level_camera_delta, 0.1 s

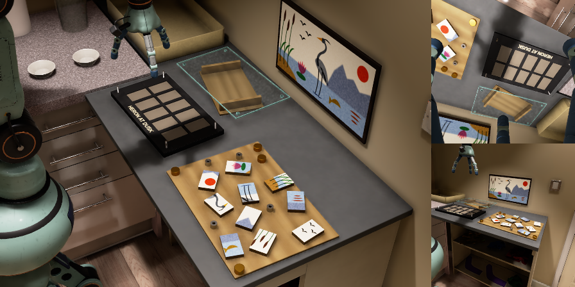R -183 834 1345, 0 100 0, -37 0 93, 142, tips 0 -82 147, 71 41 147, -71 41 147. Base. Camera 1171, 0 64 77, 100 0 0

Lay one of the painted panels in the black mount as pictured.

R500500499500500500500 B516471500
